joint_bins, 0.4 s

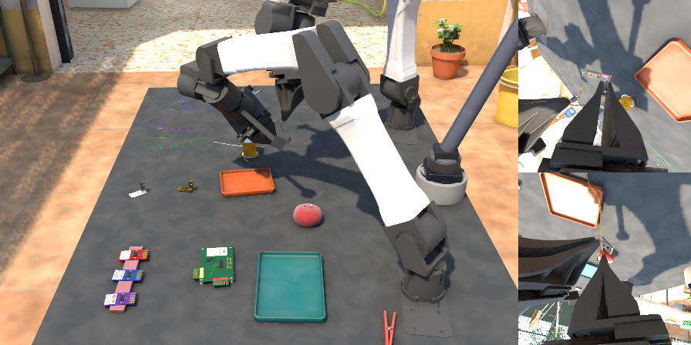R joints 41 4 98 60 69 -87, 325 -43 938, -1 46 -89, -75 -59 -29, 0. L joints 32 38 67 74 45 -24, 340 -5 896, -37 -60 -71, 70 32 -64, 7. Camera 203 1025 1455, 14 -84 -52, -99 -15 -3

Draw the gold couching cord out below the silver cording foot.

128 128 128 128 128 128 0 131 134 112 137 128 132 9
